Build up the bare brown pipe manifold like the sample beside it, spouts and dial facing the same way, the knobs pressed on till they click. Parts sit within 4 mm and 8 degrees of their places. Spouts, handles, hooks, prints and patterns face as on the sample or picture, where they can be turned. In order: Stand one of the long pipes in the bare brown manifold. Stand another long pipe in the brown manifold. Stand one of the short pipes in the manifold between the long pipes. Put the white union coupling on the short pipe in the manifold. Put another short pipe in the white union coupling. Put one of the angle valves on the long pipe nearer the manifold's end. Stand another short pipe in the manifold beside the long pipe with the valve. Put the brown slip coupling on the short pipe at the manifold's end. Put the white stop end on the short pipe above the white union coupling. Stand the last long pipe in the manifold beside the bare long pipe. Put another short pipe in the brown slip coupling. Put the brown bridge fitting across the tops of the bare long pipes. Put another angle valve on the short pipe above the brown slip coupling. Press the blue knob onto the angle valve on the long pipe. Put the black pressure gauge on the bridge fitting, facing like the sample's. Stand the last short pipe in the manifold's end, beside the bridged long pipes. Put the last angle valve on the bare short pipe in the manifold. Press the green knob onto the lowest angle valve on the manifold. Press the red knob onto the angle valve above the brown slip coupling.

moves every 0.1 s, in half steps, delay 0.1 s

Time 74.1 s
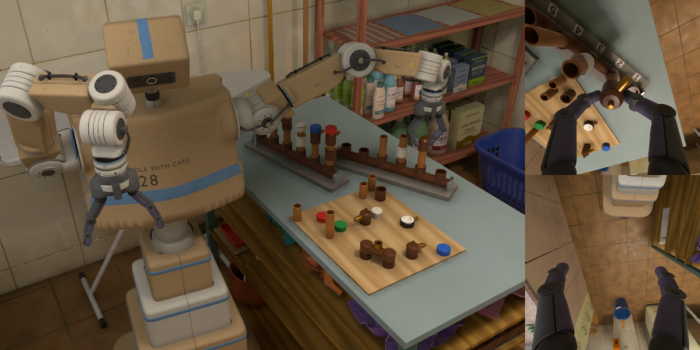C532 R423675486500600500594500535126t500426646i500574647e378611517 L616715639499600501600501509025t500520644i500478646e557640623

L498524502
L498518502
hold
hold
L498498502500500500500
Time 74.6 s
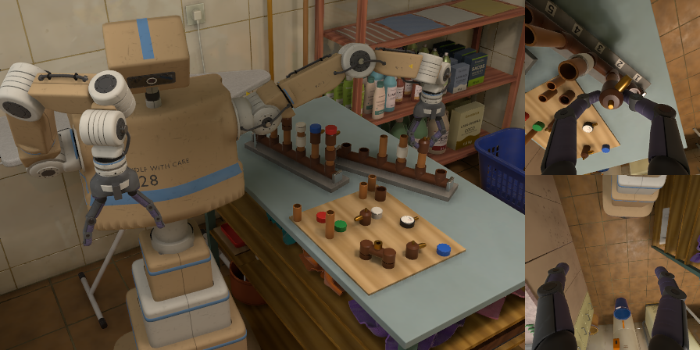C532 R423675486500600500594500535126t500426646i500574647e378611517 L616716639499600501600501509025t500520644i500478646e557641623

L495496503
hold
hold
L496494501
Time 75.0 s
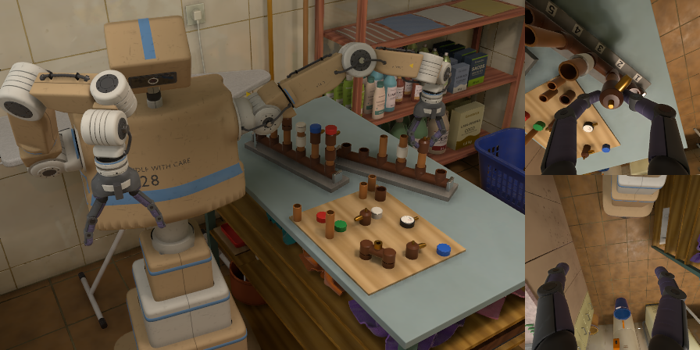C532 R424675486500600500594500535126t500426646i500574647e378611517 L616716639498600501600502509025t500520644i500478646e557640623

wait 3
L496496501t500465480i500552464
Lt500484494i500526490
L496498501t500501500i500500501
Lt500502500i500498500
L497500504t500504500i500496500
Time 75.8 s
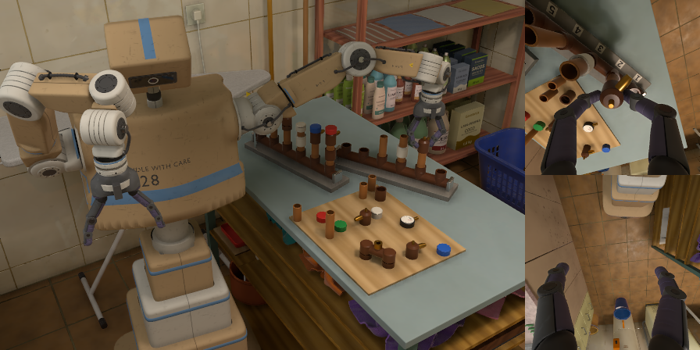C532 R423675486500600500594500535126t500426646i500574647e377611517 L616716639498600501600502509028t500522644i500477647e557640623

Lt500506500i500494499
Lt500507501i500494500
L496496499t500504501i500496500
Lt500501501i500499500
